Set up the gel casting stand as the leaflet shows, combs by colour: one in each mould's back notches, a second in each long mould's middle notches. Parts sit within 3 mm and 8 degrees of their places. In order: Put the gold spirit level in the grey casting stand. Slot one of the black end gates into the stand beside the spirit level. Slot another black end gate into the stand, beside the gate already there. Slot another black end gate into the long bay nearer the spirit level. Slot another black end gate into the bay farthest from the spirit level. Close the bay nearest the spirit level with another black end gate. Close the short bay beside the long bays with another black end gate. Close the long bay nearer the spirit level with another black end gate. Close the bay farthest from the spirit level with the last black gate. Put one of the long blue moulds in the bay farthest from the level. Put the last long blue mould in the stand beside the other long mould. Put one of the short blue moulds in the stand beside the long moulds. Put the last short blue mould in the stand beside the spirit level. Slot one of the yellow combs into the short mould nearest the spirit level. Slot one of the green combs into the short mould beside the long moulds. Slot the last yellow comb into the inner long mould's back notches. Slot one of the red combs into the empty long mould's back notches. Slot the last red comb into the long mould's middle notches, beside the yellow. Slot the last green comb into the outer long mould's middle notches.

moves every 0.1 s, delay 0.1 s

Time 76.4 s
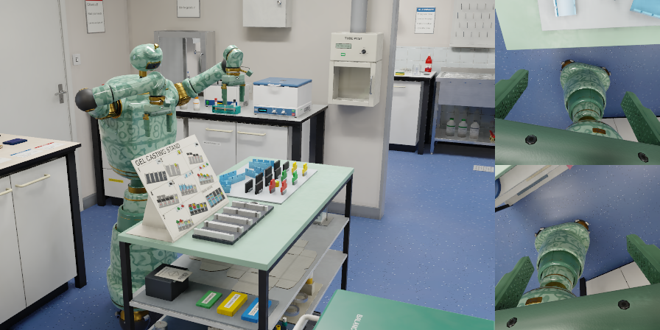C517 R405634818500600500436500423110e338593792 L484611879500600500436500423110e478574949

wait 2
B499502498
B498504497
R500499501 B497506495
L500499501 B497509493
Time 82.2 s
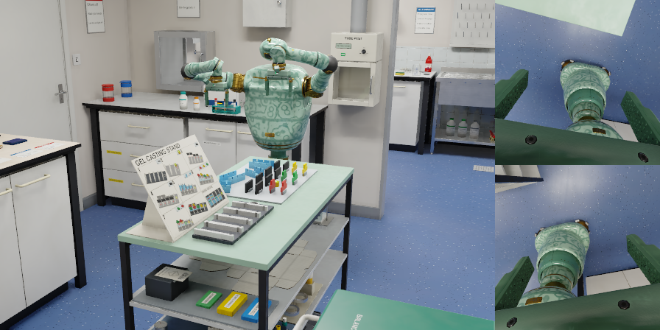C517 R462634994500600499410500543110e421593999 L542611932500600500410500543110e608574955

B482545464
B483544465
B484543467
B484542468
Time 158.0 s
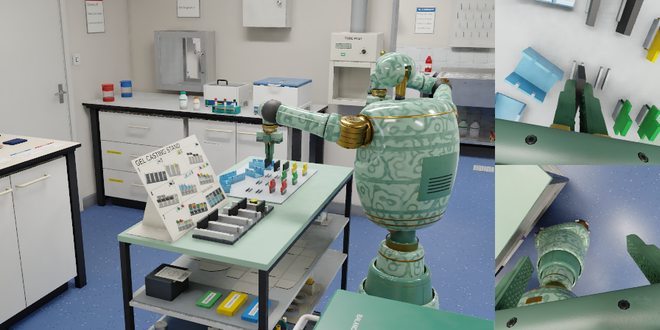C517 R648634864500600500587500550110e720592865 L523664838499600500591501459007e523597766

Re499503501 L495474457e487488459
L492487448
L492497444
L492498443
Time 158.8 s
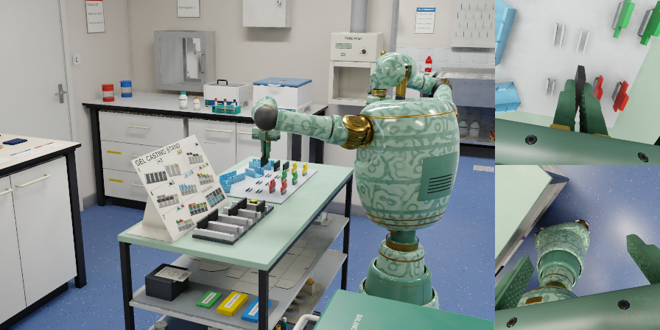C517 R648634864500600500587500550110e720593865 L517657794500600501591501459007e516601721

L492501444498500500500
L493500444
L493500444
L492501443
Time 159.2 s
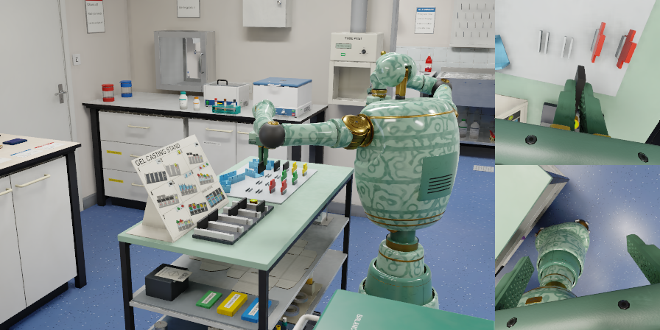C517 R648634864500600500587500550110e720593865 L513657771500600501591501459007e521613699

L492500444
L493500445
L493501445
L492501444499501499500e532509466
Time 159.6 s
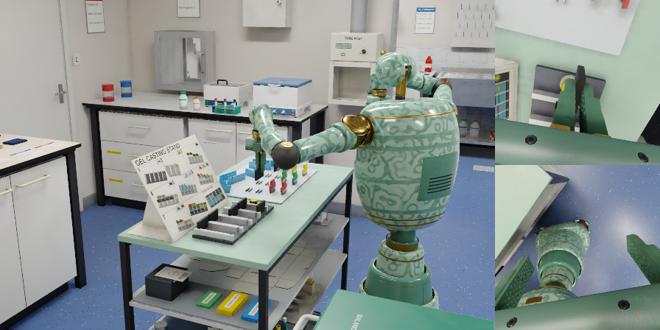C517 R648634864500600500587500550110e720593865 L510657747500600501591501459007e533625683

L492500443e535498465
L492500442e535494469
L493500444e535494472
Re500500500 L492503444e535493476
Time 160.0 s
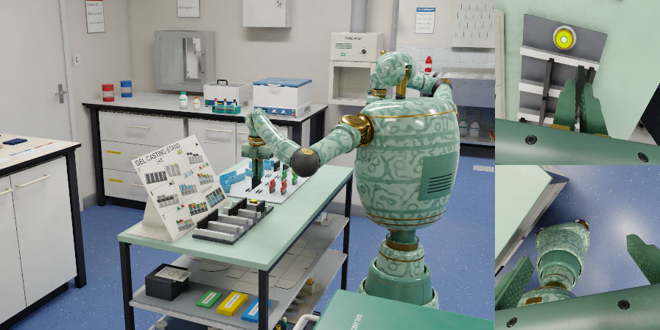C517 R648634864500600500587500550110e720593865 L507657724501600500591499458007e548624669

L492513448e531502481
L493523456499500501500
L496529470
L498530484
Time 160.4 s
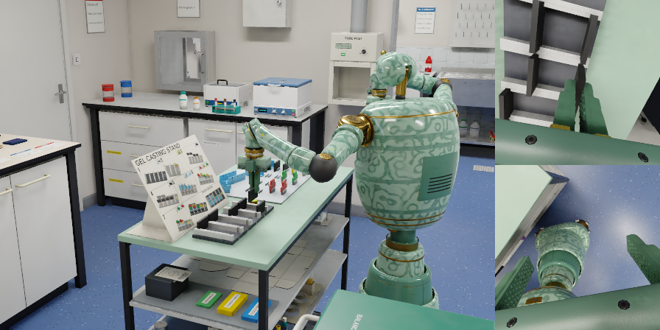C517 R648634864500600500587500550110e720593865 L504666706501600500591500458007e559630664

L499524494e506520503
L500516498e504516503
L500508500
hold
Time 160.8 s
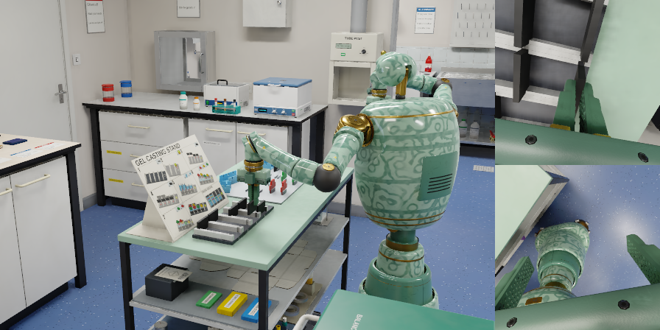C517 R648634864500600501587500550110e720593865 L504673704500600500591500458007e561636665

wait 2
L501500499
L501501498
L501503498
L501504499
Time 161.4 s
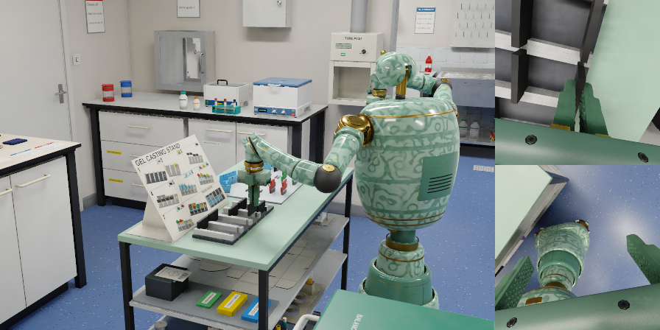C517 R648634864500600501587500550110e720593865 L504674704500600499591500458007e562637665

L500505500
L500505500
L500505500
L501505500
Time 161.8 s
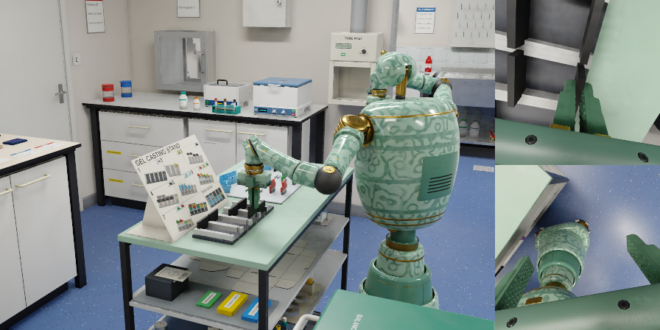C517 R648634864500600501587500550110e720593865 L504676704500600500591499458007e562638665

L501506499
L500506499
L500505499
L500505499
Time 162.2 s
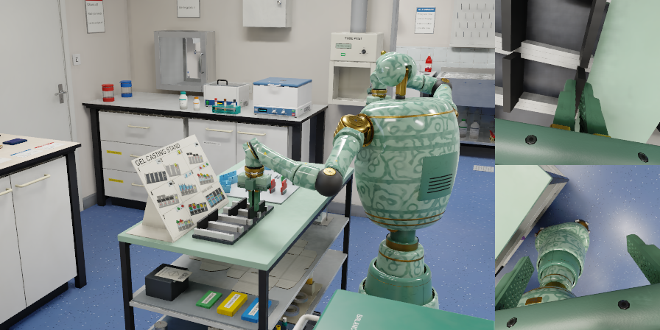C517 R648634864500600501587500550110e720593865 L504679704500600500591500458007e563640665

L500505499
hold
hold
hold
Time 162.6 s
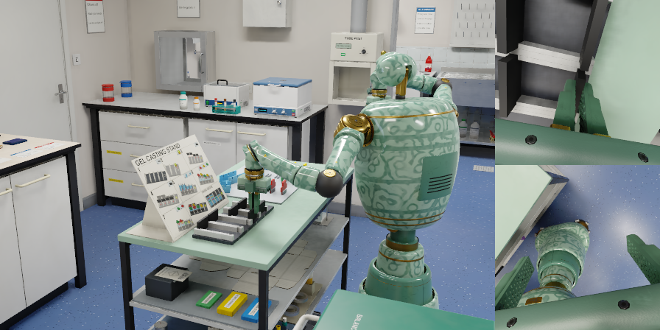C517 R648634864500600500587500550110e720593865 L504680704500600500591500458007e563641666

L500500499500500500519
hold
hold
hold
